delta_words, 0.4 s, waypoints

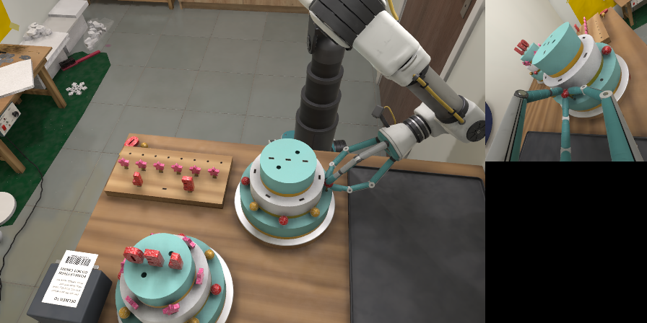R 176 705 475, -84 43 -33, 29 87 40, 12, tips 0 -14 199, 11 4 198, -11 5 198. Base. Camera 1638, -3 79 61, 100 4 0

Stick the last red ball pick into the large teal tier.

R right 1 down 3 away 2 close 12t500507498i493494497m507495497 B500500500
